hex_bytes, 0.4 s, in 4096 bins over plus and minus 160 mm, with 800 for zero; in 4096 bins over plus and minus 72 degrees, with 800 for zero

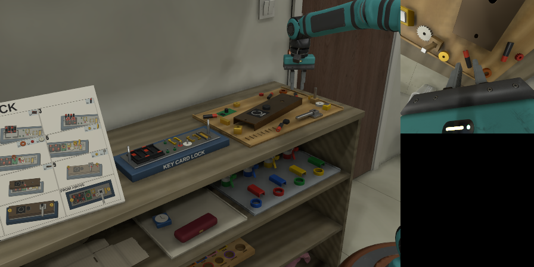R 356 537 1503, 0 100 0, -100 0 9, 26. Base. Camera 592, -2 43 90, 100 4 0

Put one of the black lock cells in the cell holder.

7FD801854800800800C3D800800800
